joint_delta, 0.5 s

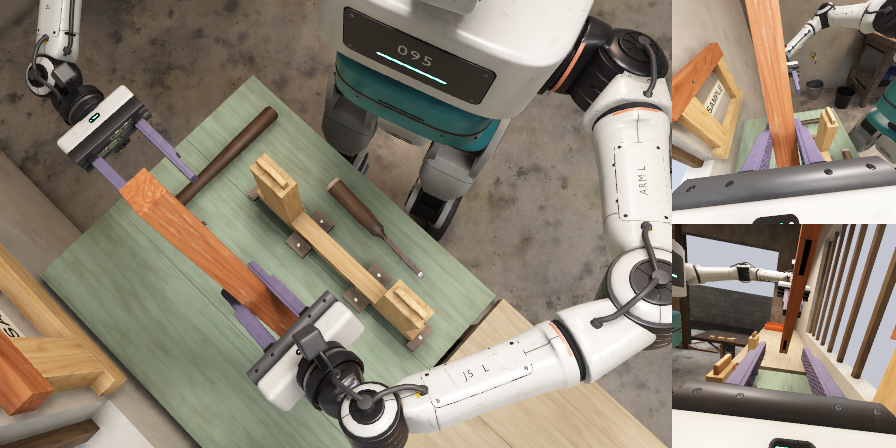R joints 25 88 -47 103 6 59 -116, 425 -245 347, 30 95 0, 95 -30 1, 66. L joints 110 20 -110 68 -13 66 -79, 497 -69 413, -26 -79 -55, -95 30 0, 36. Torso joints 393. Base. Camera 513 68 1144, -19 -9 -98, -44 90 0

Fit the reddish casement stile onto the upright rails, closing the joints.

R454585446455577627403500 L690429382568408536631489 T496 B500500500
